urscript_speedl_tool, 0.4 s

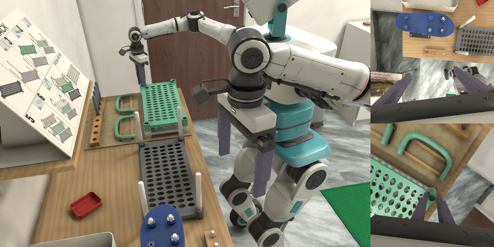R -264 703 1440, 0 100 0, -54 0 84, 26. L 94 441 476, 0 100 0, -39 0 92, 128. Base. Camera 786, -3 56 83, 100 5 0

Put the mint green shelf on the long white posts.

speedl(in_tool([0.004, -0.010, -0.172, 0.00, 0.00, 0.00]), a=5) # right
rq_move(255) # right
speedl(in_tool([0.000, 0.000, 0.000, 0.00, 0.00, 0.00]), a=5) # left
rq_move(0) # left
set_base([0.000, 0.000, 0.000])
